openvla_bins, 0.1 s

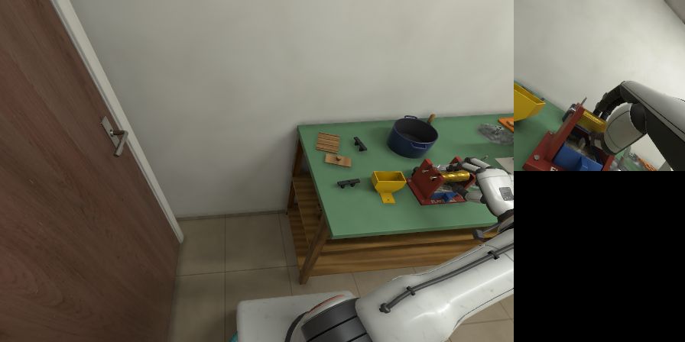R 703 20 862, -5 -21 98, -4 -98 -21, 33, tips 20 38 176, 34 92 178, 9 93 177, -15 61 80, -31 59 72. Base. Head -5 48. Camera 767, 0 -67 -74

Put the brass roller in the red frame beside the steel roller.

128 129 130 128 128 128 34 128 128 128 128 128 128 128 128 128 128 128 128 128 128 128 128 128 128 128 128
